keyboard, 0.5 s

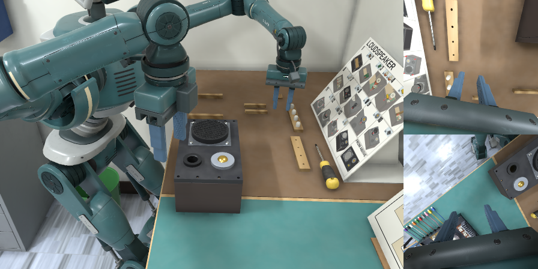R -53 347 476, 0 100 1, 42 -1 91, 56. L 244 534 927, 0 100 0, -97 0 23, 28. Base. Camera 656, 0 57 82, 100 0 0

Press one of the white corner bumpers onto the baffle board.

L> d70 f36 w45 e4
